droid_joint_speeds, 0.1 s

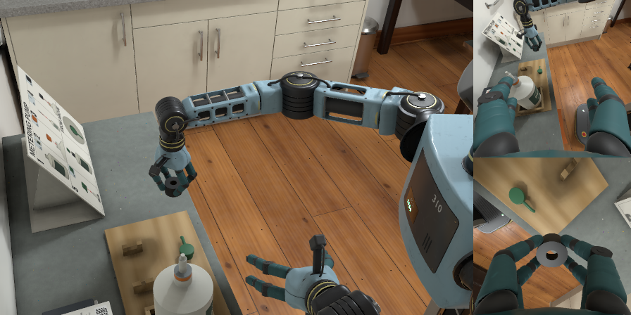R joints 81 35 -84 51 -96 85 -137, 612 -314 153, 1 0 -100, 89 -45 1, 24, tips 19 -20 130, 19 20 130, -19 22 131, -19 -22 130. L joints 22 38 0 136 -88 88 -116, 385 102 361, 22 -81 -54, -98 -18 -12, 112, tips 19 66 131, 19 -66 131, -19 -66 131, -19 66 131. Torso joints 790. Base. Camera 535 653 1092, -6 -75 -66, -100 3 6

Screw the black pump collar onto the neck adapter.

[0.34, -0.02, 0.08, 0.20, 0.06, 0.41, 0.21, 0.92, 0.000, 0.000, 0.000, 0.010, -0.010, -0.009, 0.005, -0.023, -0.014, 0.000, 0.030, -0.010, 0.00, 0.00, 0.00, 0.00, 0.00, 0.00, 0.00, 0.00, 0.000, 0.000, 0.000, 0.000, 0.000, 0.000, 0.000, 0.000, 0.000, 0.000, 0.000, 0.000, 0.000, 0.000, 0.000, 0.00]
